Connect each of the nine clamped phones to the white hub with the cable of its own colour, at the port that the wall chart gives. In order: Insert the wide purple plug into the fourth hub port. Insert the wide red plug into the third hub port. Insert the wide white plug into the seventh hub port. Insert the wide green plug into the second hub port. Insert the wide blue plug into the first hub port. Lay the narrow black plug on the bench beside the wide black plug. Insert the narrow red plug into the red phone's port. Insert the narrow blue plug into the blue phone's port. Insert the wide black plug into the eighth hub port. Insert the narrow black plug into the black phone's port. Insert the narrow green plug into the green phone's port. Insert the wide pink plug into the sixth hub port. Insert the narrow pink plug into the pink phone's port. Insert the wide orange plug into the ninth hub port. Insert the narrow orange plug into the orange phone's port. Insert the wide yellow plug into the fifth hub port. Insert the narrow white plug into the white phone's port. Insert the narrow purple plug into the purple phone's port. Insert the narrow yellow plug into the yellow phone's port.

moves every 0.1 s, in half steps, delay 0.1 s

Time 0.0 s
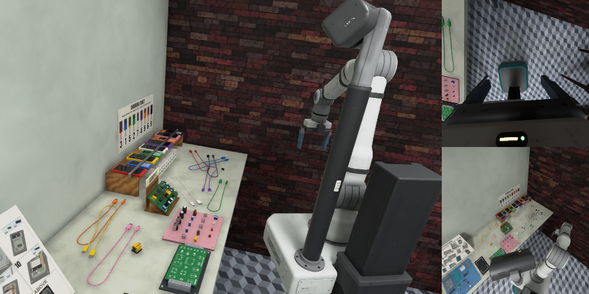C523 R617618554500600499599500517110e616518472

hold
B502500496
B508500486
B517500469
R502502504 B526499450
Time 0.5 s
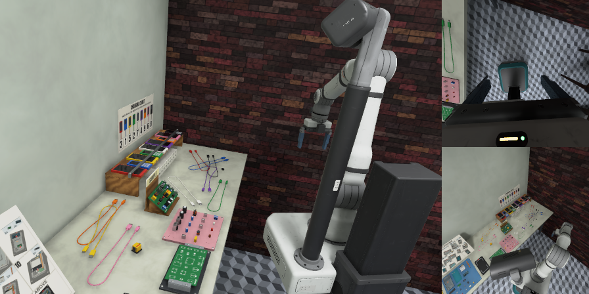C523 R618618557500600500599500515110e617518475

B533499432
R503500501 B539497417
R503500501 B544496404
B546495393
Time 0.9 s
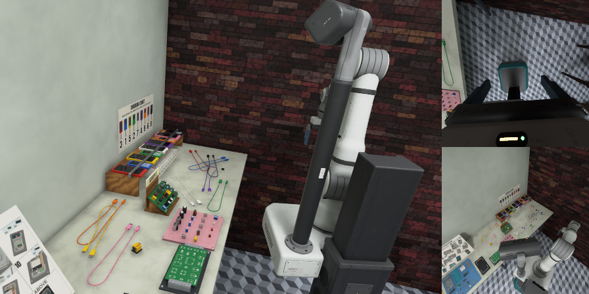C523 R634618571500600500600500501110e620518490

B547495390
R499500498500502500500 B546493391
B544490399
B538491411
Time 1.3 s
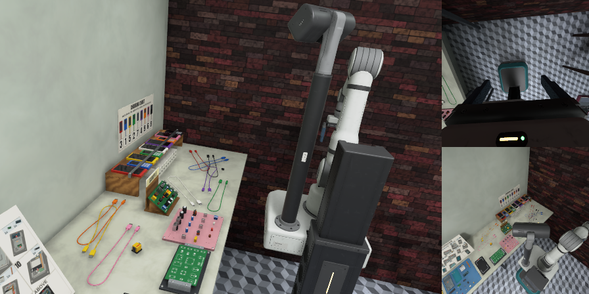C523 R660618583500600499597500477110e627518507

B528493429
R491494495 B522488462
R503500501500498500500 B513486486
B505485499
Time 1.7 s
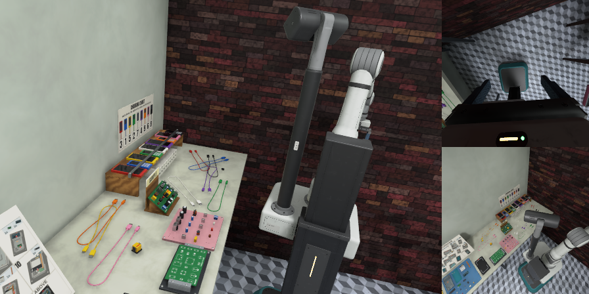C523 R676619586499600499593500463110e631518516

R490496498 B503485507
B504485513
B506485523
R501502502 B507485536
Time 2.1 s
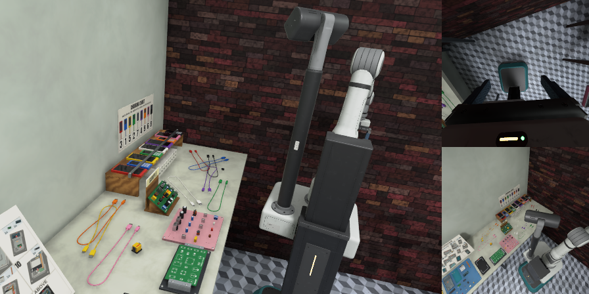C523 R674618588500600499593500464110e631518517

R499500498 B509486548
R499500498 B512486560
B514487572
B515487586
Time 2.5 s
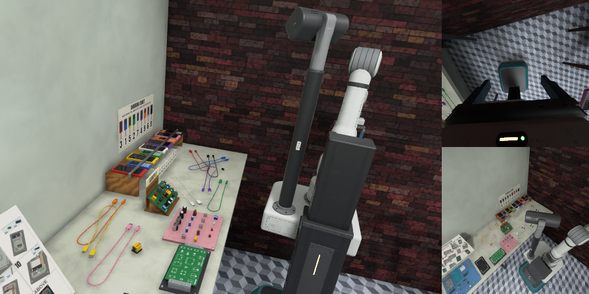C523 R668619594500600499596500471110e631518520

B516488598
R498500501 B517489609
R497500503500498500500 B518490619
B519491627
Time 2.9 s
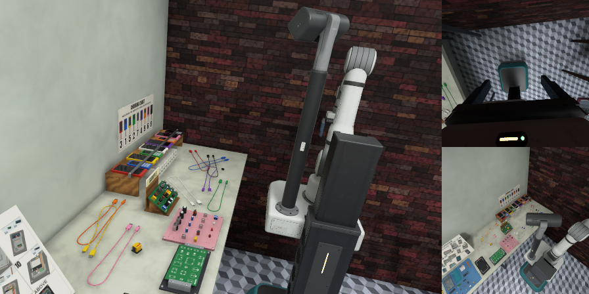C523 R653618605500600499599500487110e628518526

R500500500 B521493633
R495502504 B520493640
B519493646
B521497647
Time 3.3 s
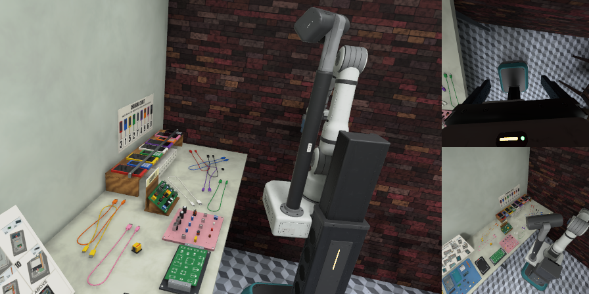C523 R630618616500600499599500510110e624518533

B523501644
B518496640
B518498639
B521505623
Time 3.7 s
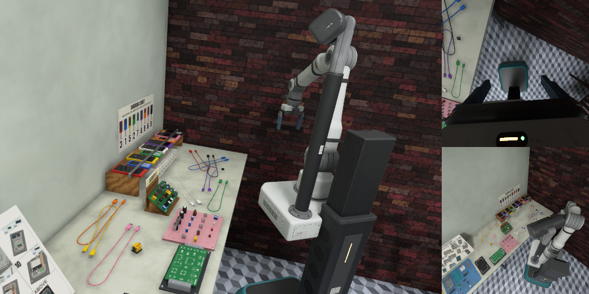C523 R599618620499600500592501539110e615518540

B519504618
B517500615
B520506611
B520508604
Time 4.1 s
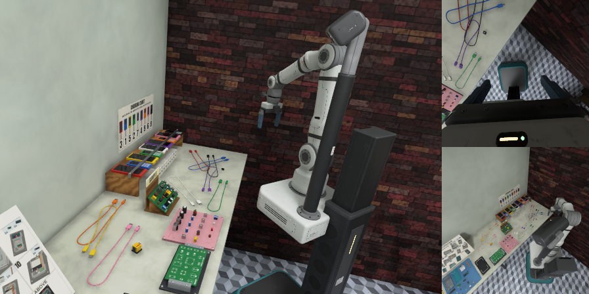C523 R567618617499600500579501562110e604518544

B515502596
B515505592
B516511577
R481506497 B513508570
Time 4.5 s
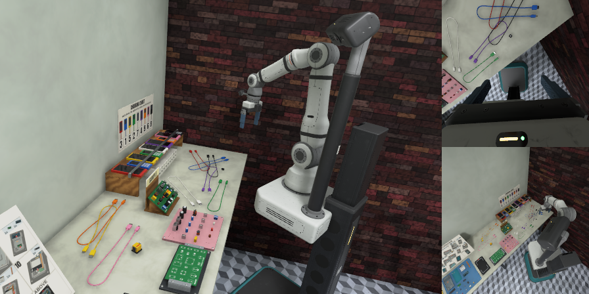C523 R542619608501600500564500577110e596518546

B513507566
R514496503 B515511551
B512510535
R500502504500502500500 B506507525
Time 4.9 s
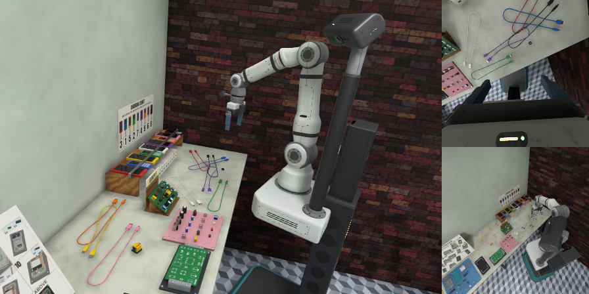C523 R525619599501600500550499586110e590518546

B504508522
B501509518
B499509516
R508498503
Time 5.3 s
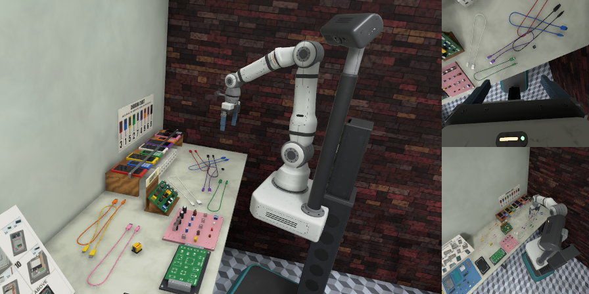C523 R522619598500600500548500588110e588518546

R504498500
hold
hold
hold
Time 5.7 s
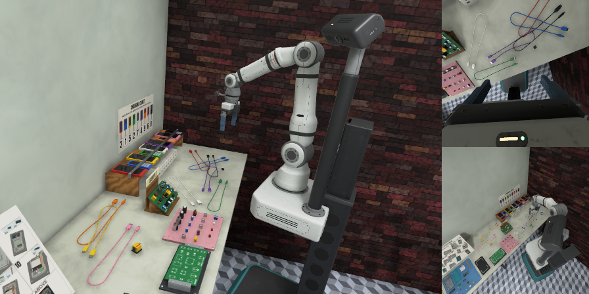C523 R522618597500600500547500588110e588518546

hold
R500500500
hold
hold
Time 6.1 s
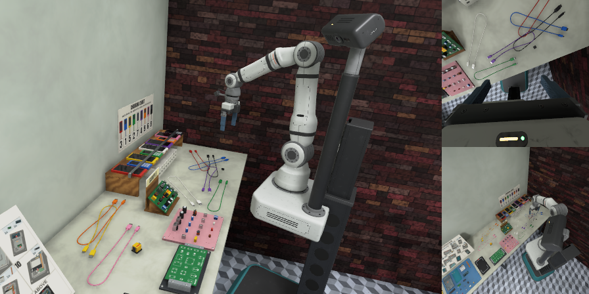C523 R523618597500600500547500588110e588518546

hold
R497512493501486502460 B500500500
R494526485501470502460
R487542475502450504460
R486552467502438506460
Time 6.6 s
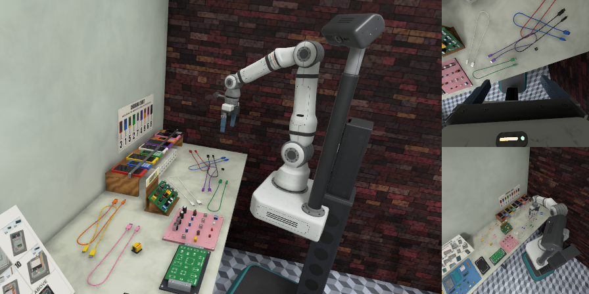C523 R521622596500600500535500594102e586518547

R485562459501424508460
R481572454499416509460
R480576452499412509460
R482574451498412510460
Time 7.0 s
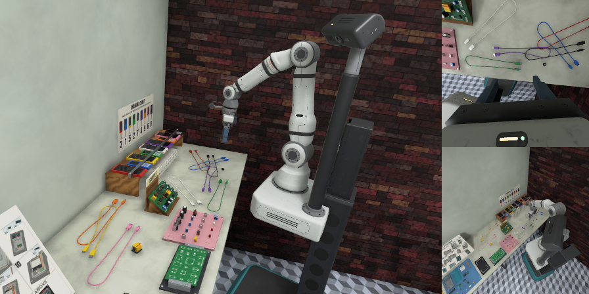C523 R518635587494600499482500598066e582519548

R481574449497410508466
R482576451494410507500
R482576451494410507500
R484574450494412507500
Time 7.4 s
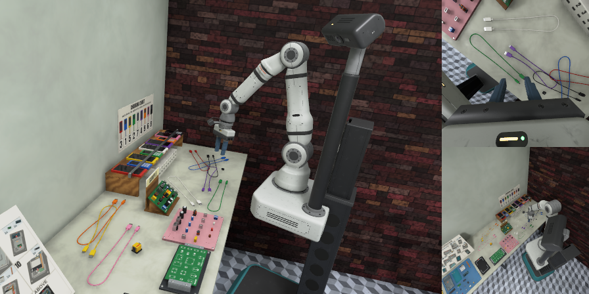C523 R514650577492599491428501570030e570522553

R486578450493412505500
R486584452493414503500
R488588460492428501500
R491584469494444502500
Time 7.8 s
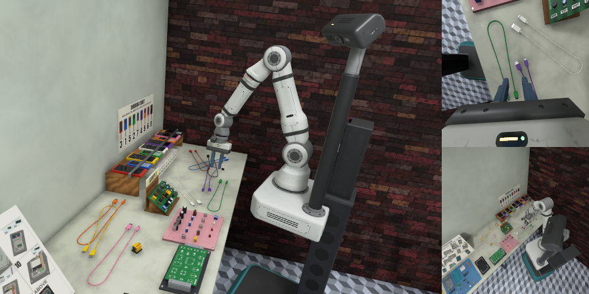C523 R511667567497598483401500517028e553530559

R497568482496468502500
R499548492498486501500
R500524500
R500508500
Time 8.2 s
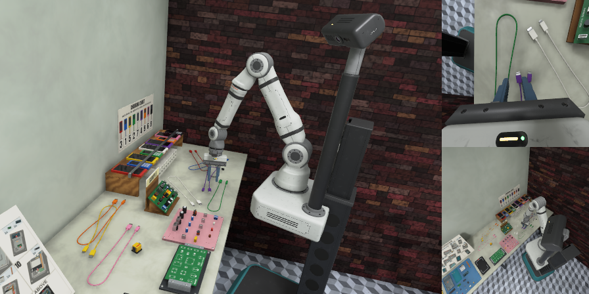C523 R510679564501598480400500497028e542536562

hold
hold
R500500500
R498502505500498500500
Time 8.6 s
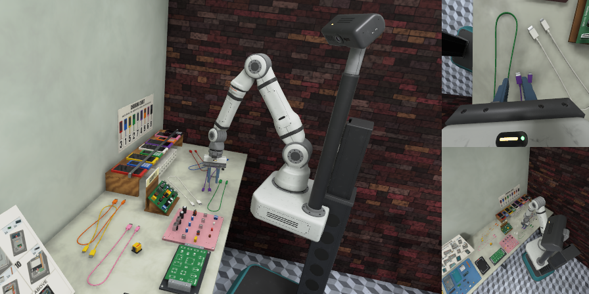C523 R510680564501598480400500497028e542536562

R495508515500496500500
R493512525500494500500
R491518530500494500500
R491524530500494500500
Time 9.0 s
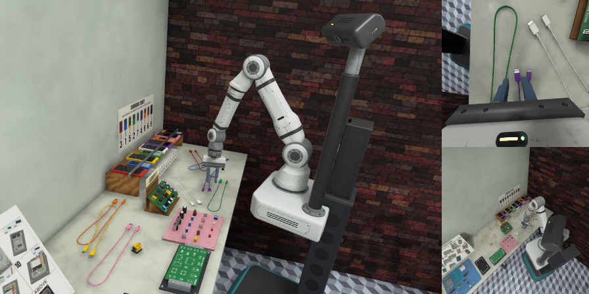C523 R509682568501598480400500494028e540538565

R490530528500494500500
R493534520502494499500
R496534512
R499530503
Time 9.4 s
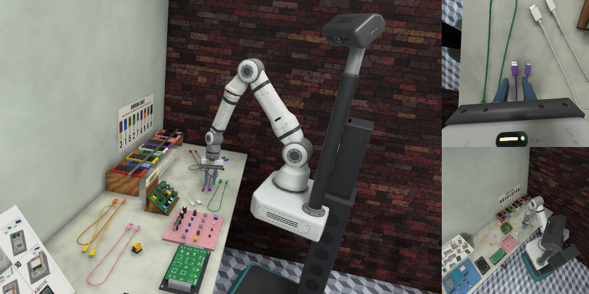C523 R508688572503598480401501490028e535544569

R502522499
R500514496
R502506488
R502502484
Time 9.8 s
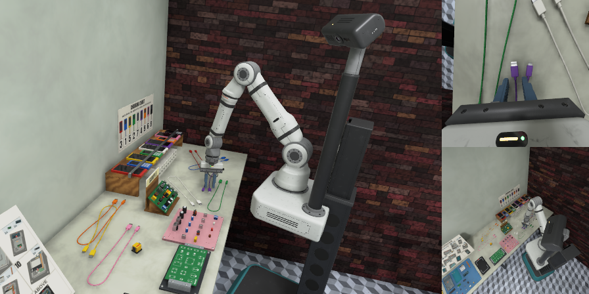C523 R508692572503598481401501490028e533546570

R503500481
R503500481
R501500482
R501500487
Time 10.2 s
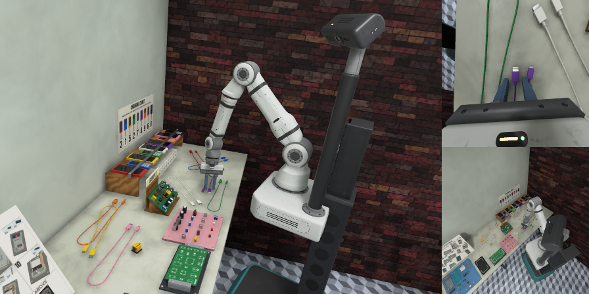C523 R508692568503598481401501490028e532546567

hold
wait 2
R500498500500500500472
hold
hold
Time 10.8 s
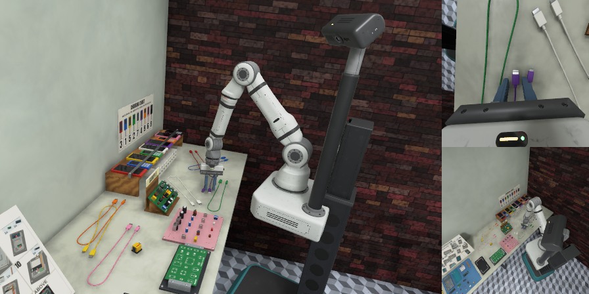C523 R508692567502598481400501490024e532546567

hold
hold
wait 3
R500478500
R497452503498504501500
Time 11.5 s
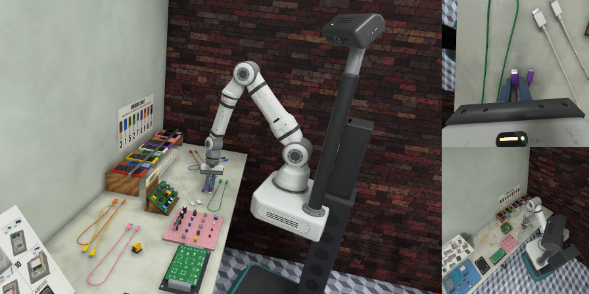C523 R508692567503598481400501490015e533545566

R488420512499518503500
R478404524500536500500
R459408543500562500500
R443424556498582501500
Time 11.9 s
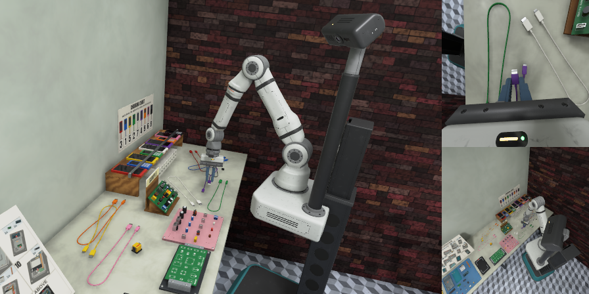C523 R505676570499598481400500507015e546535563

R436442566498592501500
R434454566498594501500
R437462567498594501500
R435466568499594503500
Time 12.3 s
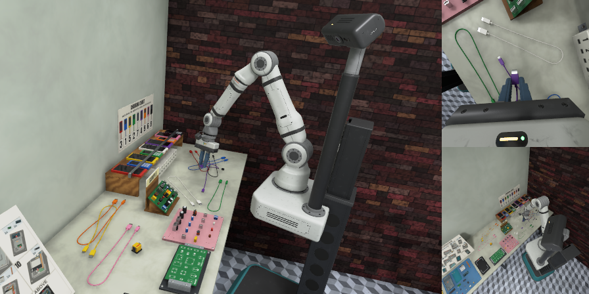C523 R493664583487598484424500565015e549533565

R436468570501594502500
R437472567501592502500
R434488566500590500500
R431514563498584501500
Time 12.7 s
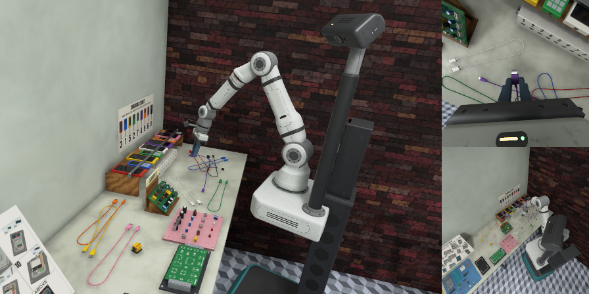C523 R480658597479598496477500597015e547535567

R429558549499562503500
R433594532501538502500
R440606518
R444594512
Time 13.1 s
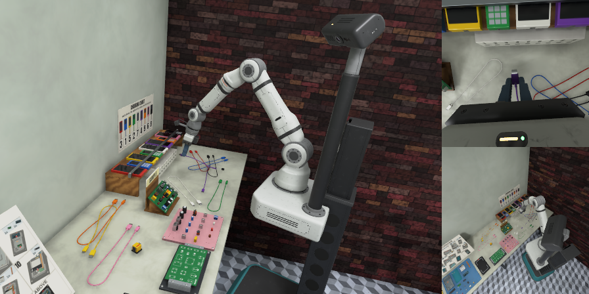C523 R466671606479598503516500599015e533548574

R455566506501500502500
R464540502
R478518500
R492506501
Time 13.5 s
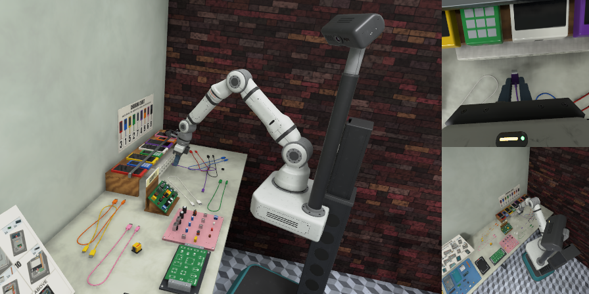C523 R458683608479598504516500599015e525557576

hold
hold
hold
R498512505
R493522509
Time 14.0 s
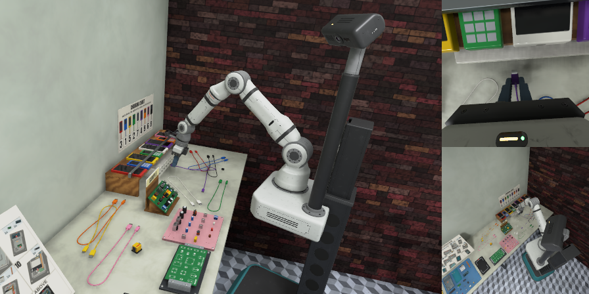C523 R457684608479598504516500599015e525558576

R488524512498502501500
R482512510
R488504503
R494500500
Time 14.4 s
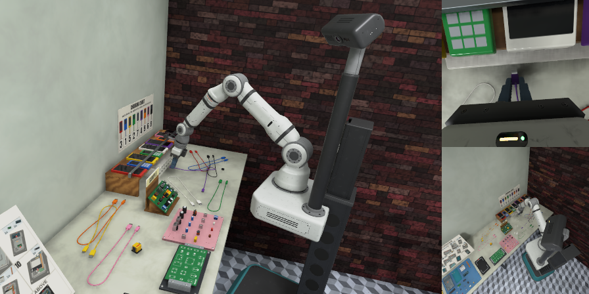C523 R455687610478598503517501599015e522562578

hold
hold
hold
R496498502501498502500
R492498501
